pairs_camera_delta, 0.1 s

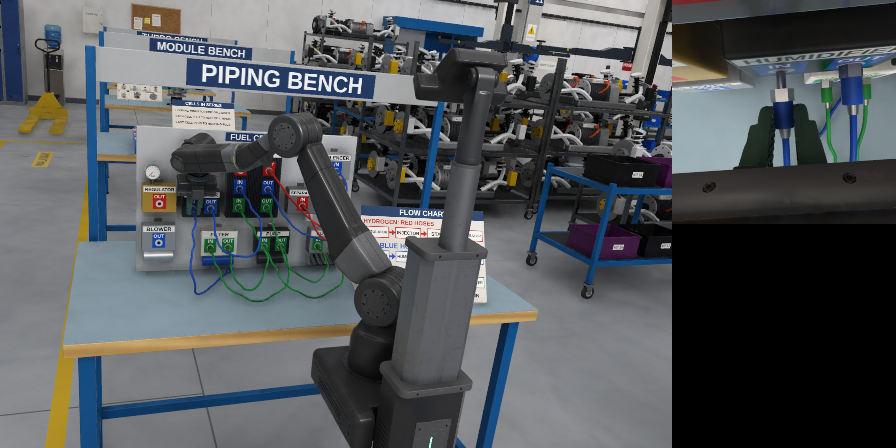R -428 -41 1756, -23 74 63, 93 -1 36, 15. Base. Camera 753, 11 -95 -30

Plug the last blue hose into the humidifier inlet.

position x=-2 y=-2 z=+6 grip=-15 | base forward=+0 left=+0 turn_left=+0.0
